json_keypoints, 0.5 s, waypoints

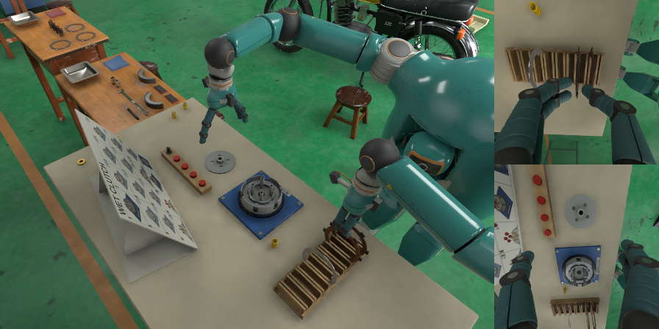R 524 -378 203, -1 -1 -100, -98 -19 1, 126, tips 0 -75 146, 12 74 147, -12 74 147. L 408 44 155, 1 -1 -100, -98 -19 -1, 14, tips 0 16 145, 12 -15 147, -12 -15 147. Base. Camera 863 310 848, -36 -59 -72, -86 51 1
{"right": {"points": [525.3, -376.1, 323.0, 595.6, -363.8, 202.0, 452.2, -391.4, 204.0], "thumb": [0.0, -74.9, 145.6], "index": [11.5, 73.7, 146.7], "middle": [-11.5, 73.7, 146.7]}, "left": {"points": [407.1, 45.1, 275.4, 391.5, 40.5, 155.3, 425.0, 46.9, 155.5], "thumb": [0.0, 16.3, 145.4], "index": [11.5, -14.8, 146.7], "middle": [-11.5, -14.9, 146.7]}, "base": [0.0, 0.0, 0.000]}

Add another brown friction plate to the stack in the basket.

{"right": {"points": [525.8, -376.1, 322.4, 595.9, -363.7, 201.3, 452.5, -391.4, 203.5], "index": [11.5, 73.6, 146.8]}, "left": {"points": [406.8, 45.6, 243.7, 391.1, 41.1, 123.5, 424.9, 47.5, 123.8], "thumb": [0.0, 17.0, 145.6], "index": [11.5, -14.9, 146.7], "middle": [-11.5, -15.1, 146.7]}, "base": [0.0, -0.2, 0.000]}
